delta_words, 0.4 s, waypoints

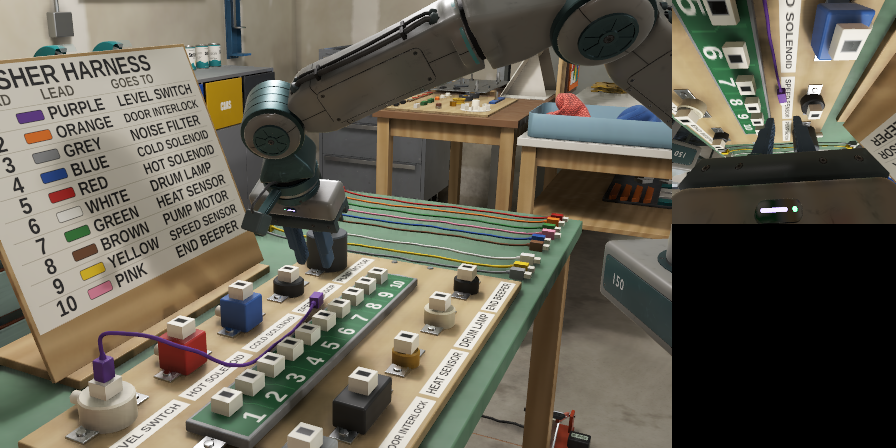R -28 330 903, 18 88 44, -93 0 38, 26. Base. Camera 417, 0 30 95, 100 0 0

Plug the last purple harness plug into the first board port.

R right 1 down 3 away 1 tipaway 1 ccw 1 tipright 1 close 3 B500500500
